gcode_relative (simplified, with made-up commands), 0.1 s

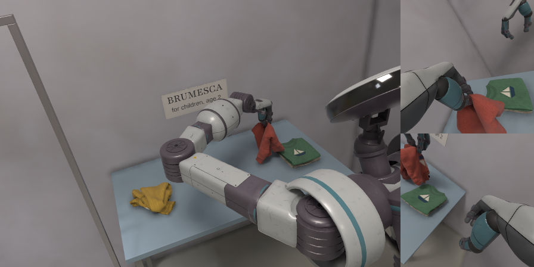R 590 -513 208, 1 -1 -100, 100 0 1, 46, tips 21 25 153, 30 91 155, 6 91 154. L 811 -150 222, 12 -23 -97, -43 86 -26, 0, tips 22 -47 153, 32 -65 155, 6 -63 153. Base. Camera -309 608 1030, 80 -29 -53, -42 -90 -13

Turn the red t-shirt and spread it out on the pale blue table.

T1 G91 G1 X0.0 Y0.0 Z0.0 A0.0 B0.0 C0.0 S46.7
